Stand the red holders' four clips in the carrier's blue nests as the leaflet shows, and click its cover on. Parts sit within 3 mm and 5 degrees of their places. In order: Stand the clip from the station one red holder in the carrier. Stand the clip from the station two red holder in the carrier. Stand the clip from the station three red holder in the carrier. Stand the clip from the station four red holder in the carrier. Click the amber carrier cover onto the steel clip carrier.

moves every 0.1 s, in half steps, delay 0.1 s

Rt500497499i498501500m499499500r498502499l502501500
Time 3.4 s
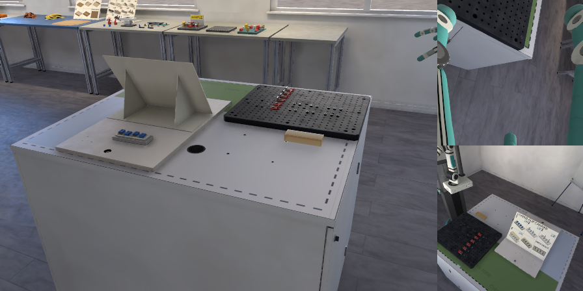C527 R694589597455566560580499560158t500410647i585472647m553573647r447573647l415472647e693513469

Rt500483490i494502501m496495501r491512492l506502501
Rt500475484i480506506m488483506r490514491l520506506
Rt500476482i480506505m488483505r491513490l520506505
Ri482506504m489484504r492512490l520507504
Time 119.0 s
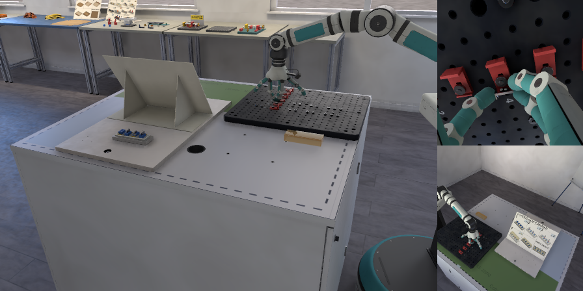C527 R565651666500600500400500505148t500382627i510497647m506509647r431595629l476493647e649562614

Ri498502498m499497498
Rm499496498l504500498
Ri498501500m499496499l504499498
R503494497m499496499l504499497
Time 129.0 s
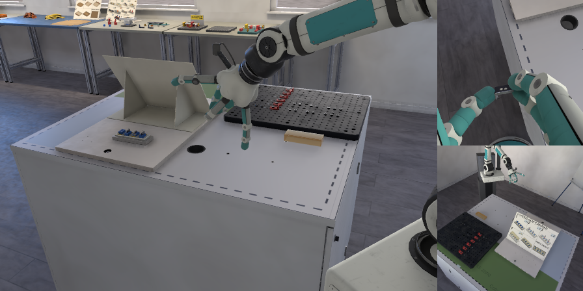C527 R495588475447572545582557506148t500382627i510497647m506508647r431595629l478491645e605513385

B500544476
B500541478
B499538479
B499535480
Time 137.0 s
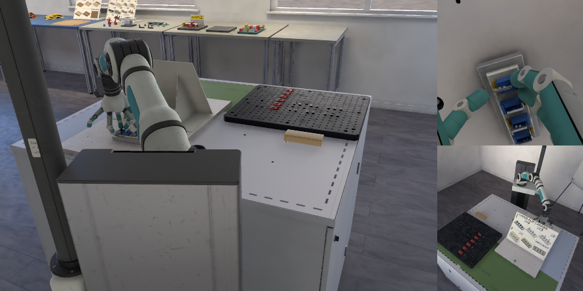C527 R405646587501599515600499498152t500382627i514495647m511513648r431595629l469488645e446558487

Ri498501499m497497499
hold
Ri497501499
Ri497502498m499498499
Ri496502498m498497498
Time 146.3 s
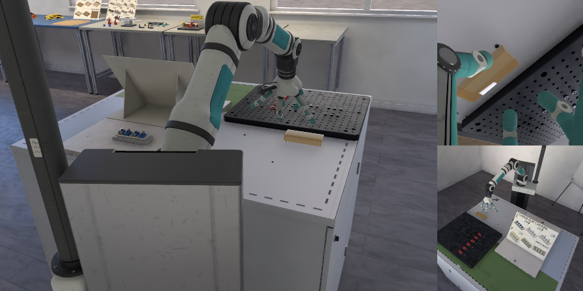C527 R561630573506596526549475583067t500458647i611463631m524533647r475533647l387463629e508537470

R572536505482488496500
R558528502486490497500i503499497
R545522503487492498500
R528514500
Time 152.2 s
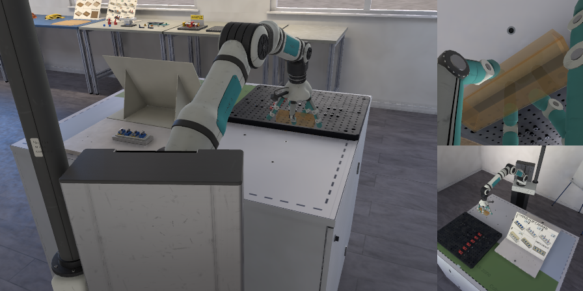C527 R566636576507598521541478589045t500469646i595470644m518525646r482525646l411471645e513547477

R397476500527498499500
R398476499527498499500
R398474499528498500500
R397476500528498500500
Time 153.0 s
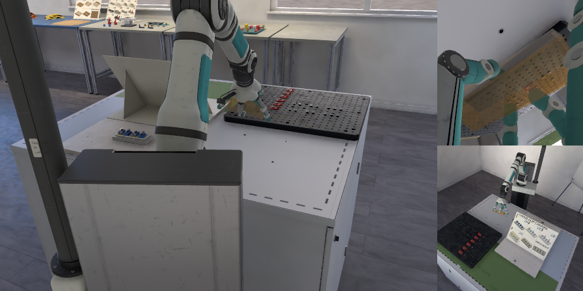C527 R521625578509581558538443573045t500469646i595470644m518525646r482525646l411471645e491523457

R397490503510498502500
R395492504
R397498503499498501500
R395500501494498500500
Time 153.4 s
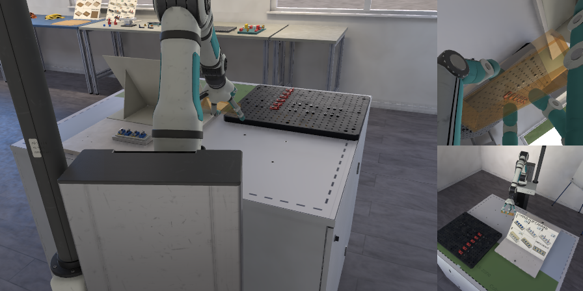C527 R498623579508576564538438569045t500469646i595470644m518524646r482524646l411471645e483520453

R397504503489500503500
R395508504483500503500
R398514504476498504500
R400518506473498504500
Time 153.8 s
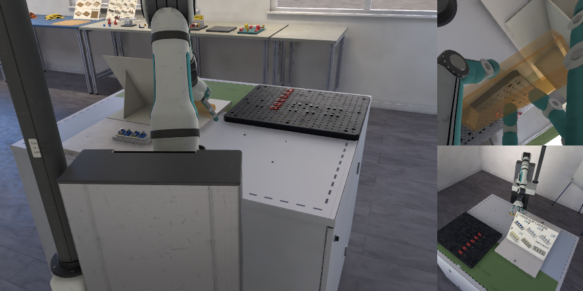C527 R475624580507581558538444574045t500469646i595470644m518524646r482524646l411471645e476522456

R400520506470500504500t500522490m494481491r505483493
R398520504469500505500
R400518503469498505500
R401518504469498505500
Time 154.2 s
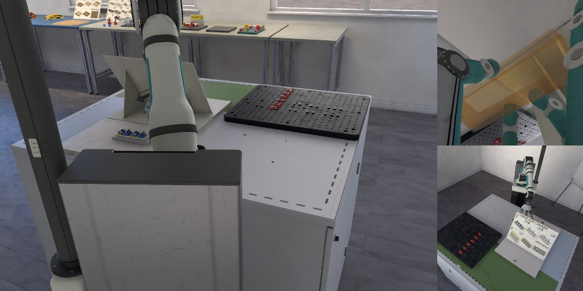C527 R452629581505592538539463584045t500468646i595470644m518524646r482524646l411471645e468528466

R402520506469498505500
R407520504470500504500
R418516505473500504500
R429514502479498504500
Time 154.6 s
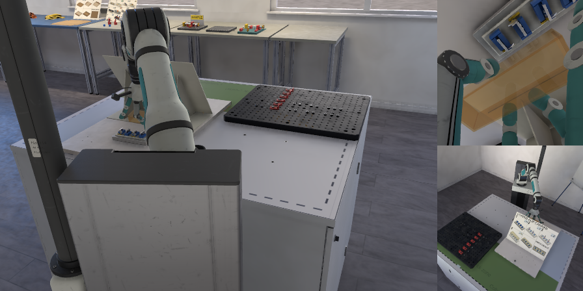C527 R430634581502599516539485591045t500468647i595470644m518524646r482524646l411471645e459541479

R445512501482498504500
R459508501486500503500
R477502500493500501500
R493498498
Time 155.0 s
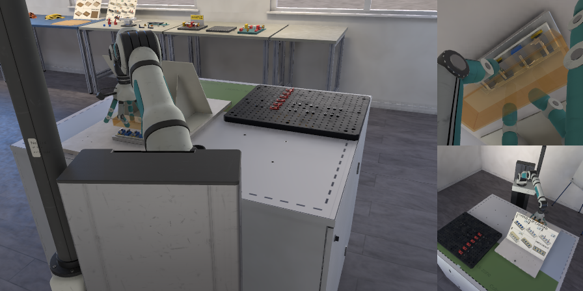C527 R417638582501600501538499592045t500468647i595470644m518524646r482524646l411471645e452555487

hold
Rt500523489m495481492r505483493
hold
hold
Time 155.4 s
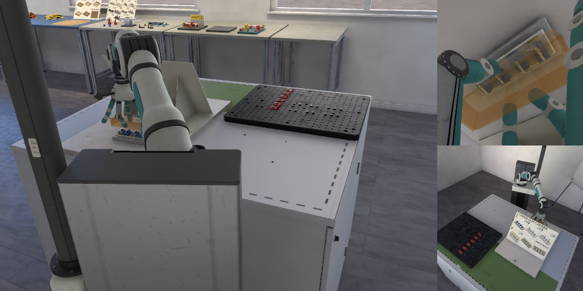C527 R416638582500600500538500592045t500468647i595470644m518524646r482524646l411471645e452556488

R504498499
hold
R504498499
hold
R503498497
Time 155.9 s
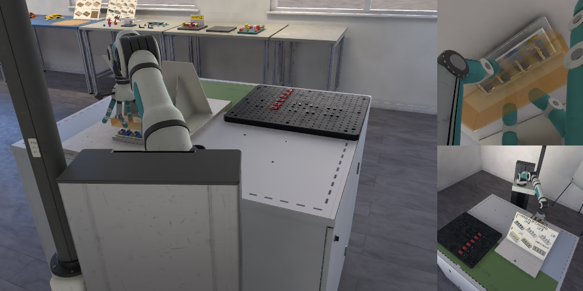C527 R416638582500600500538500592045t500468647i595470644m518524646r482524646l411471645e452556488

hold
R503504497r504483493
R504518499
R504526499499502501500
R503524500
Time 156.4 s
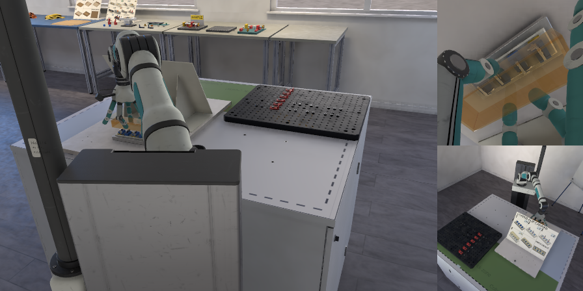C527 R416640582500600500538500592045t500468647i595470644m518524646r482524646l411471645e452557488

R501518499501500501500
R503516497
R501514496
R503516497
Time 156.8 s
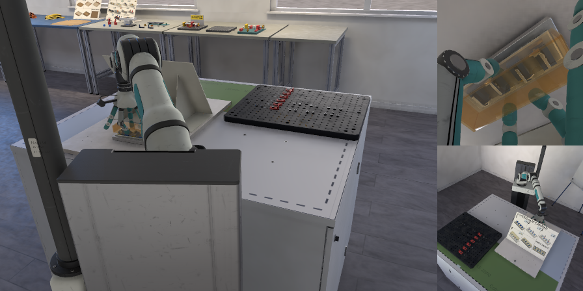C527 R416645582500600500539500592045t500468647i595470644m518524646r482524646l411471645e452558489

R501516499
R503512497
R501510496
R503516497m496481492r503483494
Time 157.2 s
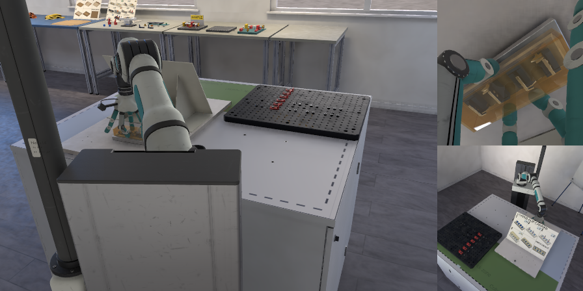C527 R416648583500600500539500592045t500468646i595470644m518524646r482524646l411471645e451559490

R503520497
R503524497
R503526497m489485492r511486492
R503528497
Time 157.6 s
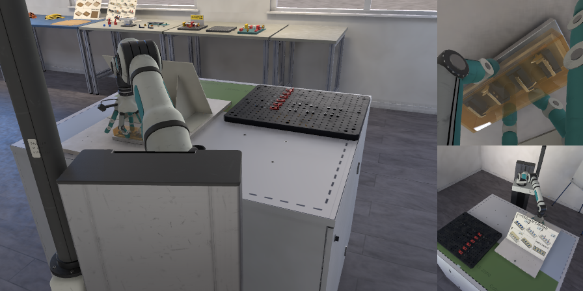C527 R416649583499600500539500592045t500468646i595470644m518523646r482524646l411471645e451560490

hold
R503526497
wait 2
R504516499
R504506499
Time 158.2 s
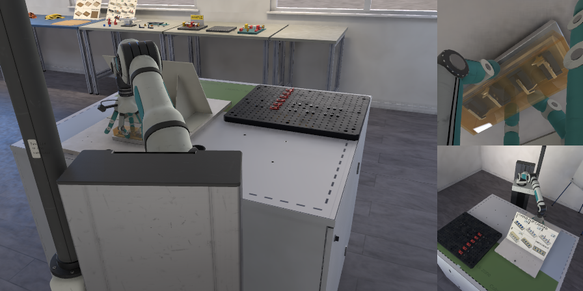C527 R416649582499600500538500592044t500469645i595470644m516525646r485525645l411471645e451560490

R504498499
R504490499
R504490499
hold
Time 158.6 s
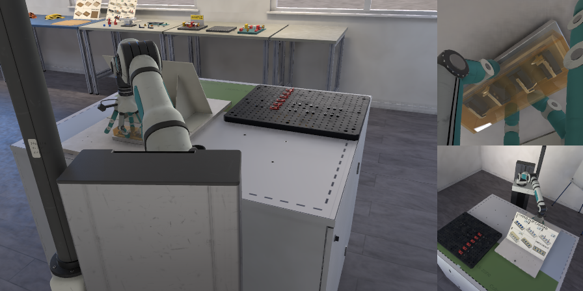C527 R416649582499600499538501592044t500469646i595470644m516525646r485525645l411471645e451560490

hold
R503494497t500511496i503499498m495492497r504492497
Rt500499500i501500500m500499500r500499500
Rm500500499r499500500
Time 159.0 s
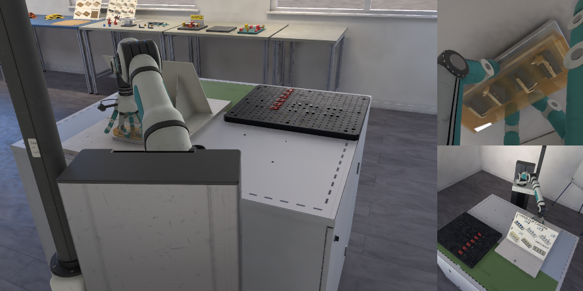C527 R416649582499600499539501592044t500469646i595470644m516525646r485525646l411471645e451559490

Rt500499500m500500499r499500500
R503494497m500500499r499501499
R501492499t500500499m501501500l498500499
R503486497t500496499i504498497m505505500r496505499l494498497
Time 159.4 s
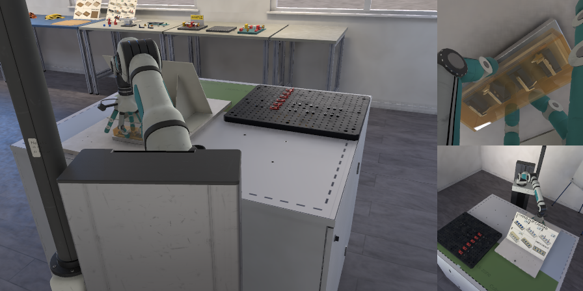C527 R416648582500600500539500592048t500466647i595470643m517526646r484526646l411471645e452559490

R501476496t500490500i510496493m508508501r493507501l487496492
R504462493503500500500t500489500i512496491m508509500r492508501l487496492
R506452489507500502500t500494500i512496491m505506500l487496491
R509438477513500504500t500498500i508497493m503503500l490497492
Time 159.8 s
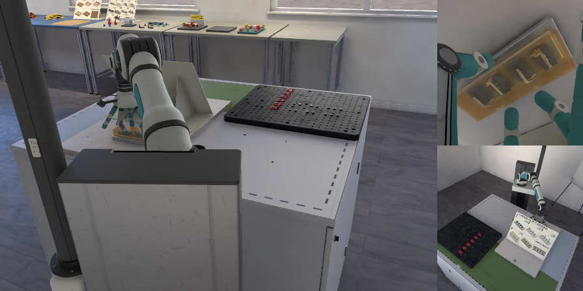C527 R417644582500600501539499592065t500458646i603467638m523533646r478532646l401468640e452556488

R512432463518500507500i507498494r498502500l492497494
R518434452524500510500i506498495l494498496
R522444445527500510500
R525454440531500512500l497499498
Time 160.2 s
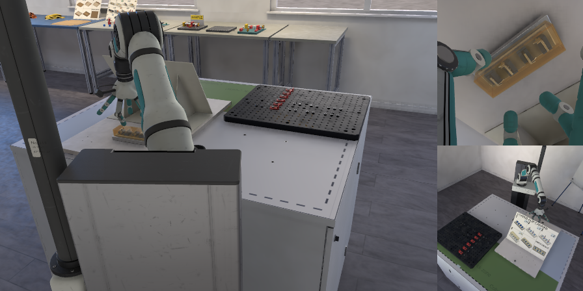C527 R419630576494599514539489591072t500456646i610464632m526535646r475536646l390464631e457538475

R525460437534500512500
R525462434534500512500
R523464435534500512500i502499498
R522470445528500512500
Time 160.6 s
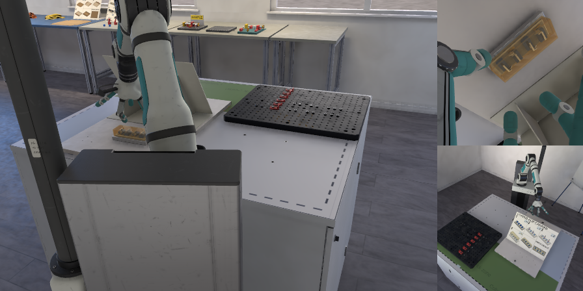C527 R423621563486591538541470586072t500456646i611464631m526535646r475536646l389464630e465521452

R518476458523500509500
R512486475513500504500
R504494487504500501500
hold
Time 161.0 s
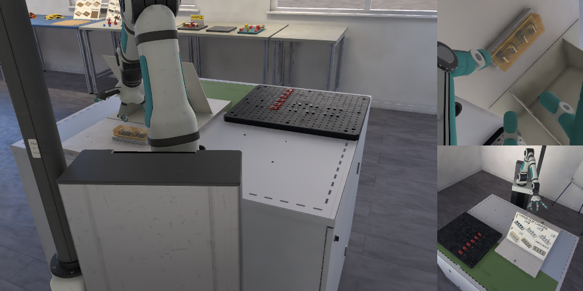C527 R427615554480582554543458580072t500456646i613463629m526535646r475536646l389464631e471515437

hold
hold
hold
hold
